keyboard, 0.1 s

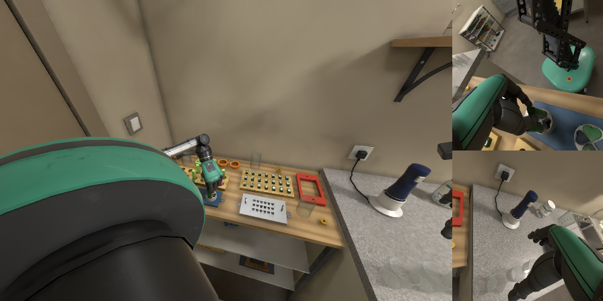R 492 311 192, 0 100 0, 78 0 63, 96, tips 15 -12 123, 21 106 124, 4 106 125, -13 107 122, -28 104 102. L -75 527 456, -2 100 2, -50 -3 87, 6, tips 16 -30 125, 16 -59 125, 7 -44 67, -10 -42 59, -21 -40 54. Base. Head 51 34. Camera 611, 0 57 82, 100 1 0

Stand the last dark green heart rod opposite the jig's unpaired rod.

L> r1 x1 thumb 0 2 0 index 0 -2 1
